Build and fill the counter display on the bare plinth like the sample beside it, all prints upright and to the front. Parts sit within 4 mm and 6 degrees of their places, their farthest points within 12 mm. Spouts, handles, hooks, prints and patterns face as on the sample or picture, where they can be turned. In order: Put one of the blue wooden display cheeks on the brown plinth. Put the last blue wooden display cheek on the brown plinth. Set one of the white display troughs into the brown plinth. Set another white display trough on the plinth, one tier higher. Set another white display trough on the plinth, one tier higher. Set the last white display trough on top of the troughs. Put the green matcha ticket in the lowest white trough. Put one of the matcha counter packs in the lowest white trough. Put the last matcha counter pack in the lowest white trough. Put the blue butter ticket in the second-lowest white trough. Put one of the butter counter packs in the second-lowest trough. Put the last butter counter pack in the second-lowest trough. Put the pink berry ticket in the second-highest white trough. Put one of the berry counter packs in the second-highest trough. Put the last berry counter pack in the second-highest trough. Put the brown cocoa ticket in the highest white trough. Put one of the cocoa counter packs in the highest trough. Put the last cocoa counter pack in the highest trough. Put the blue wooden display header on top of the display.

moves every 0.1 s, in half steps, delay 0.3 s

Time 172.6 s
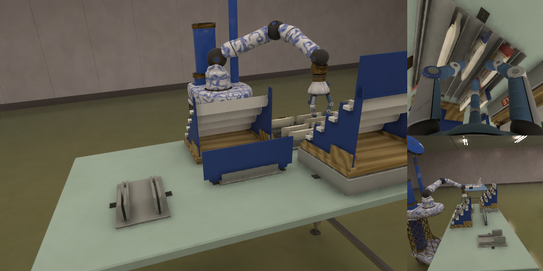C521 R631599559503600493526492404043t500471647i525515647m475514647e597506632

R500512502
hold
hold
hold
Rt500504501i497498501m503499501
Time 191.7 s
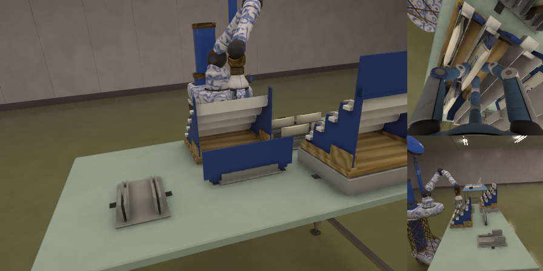C521 R536582543502600494525493403024t500480647i517510647m483511647e562473608

hold
Rt500497499i503502500m497502500
hold
Rt500497499
Rt500496499i503501500m497501500
Rt500494500i503502500m497501500
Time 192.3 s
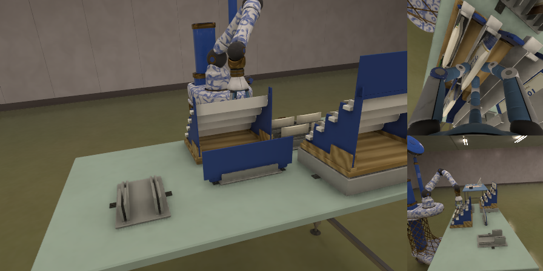C521 R536583543502600493525493403027t500479646i518511647m482512647e562473608

Rt500494501i503501500
Rt500497501
hold
Rm499500499
hold
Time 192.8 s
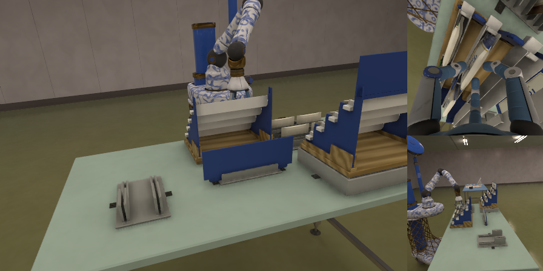C521 R536583543502600493525493403038t500471646i522513647m478513647e562473608

hold
R500484500t500505500i495497499m504497500
R500466500502498500500e503490517
R503446505502492500500t500505500i495497499e498482528
R511438506500482500500t500505500i497498500m504498500
R519454514500464500500t500503500i500500501m501500500
R528480522502448502500t500503499i496498498m505497498
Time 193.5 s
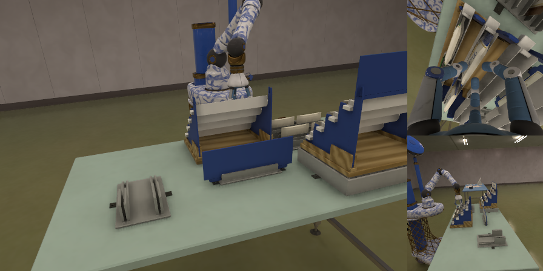C521 R537576543502600494527494404029t500476647i519511646m481511647e562471611

R535498526502440502500t500502500i499499500m501499500
R535502526502438500500t500502499i496498498m503498499e486486519
R535504526504438501500t500505498i494496497m506497497
R535504526504438501500t500500501i501500501m499500501
R533502526502440500500t500501500i499499500m502499500
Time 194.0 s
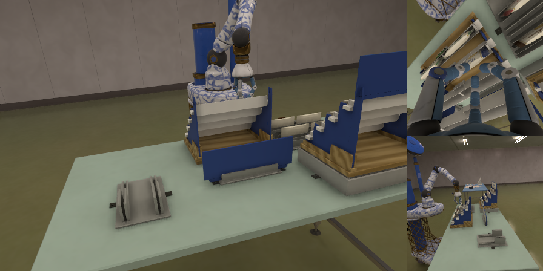C521 R544570549503600496568495427021t500481646i516509646m484509646e556464619

R533504528502440502500t500503499i496498499m504498499
R535504526500438502500t500499500i502502501m498501501
R533504526500438500500t500498501e491492512
R531504525502440502500
R536504524502438502500
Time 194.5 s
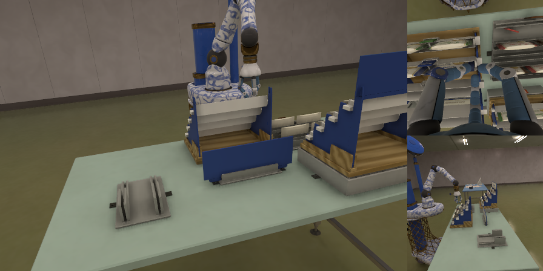C521 R554571556502600498598497478013t500484645i512507645m488507645e552461623

R536504524500438502500m499501500
R533502526500440502500
R533502526500440502500
R533504526500438500500
R533504526500438500500e498498510
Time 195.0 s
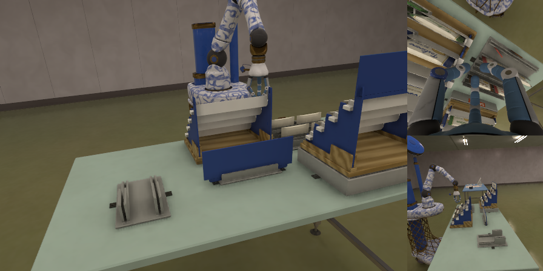C521 R564572563500600499593500536022t500481647i516510646m484509646e550459626

R531504525500440502500
R533504526498440502500
R533504526498438500500
R533512526500438500500
R533524526500442500500
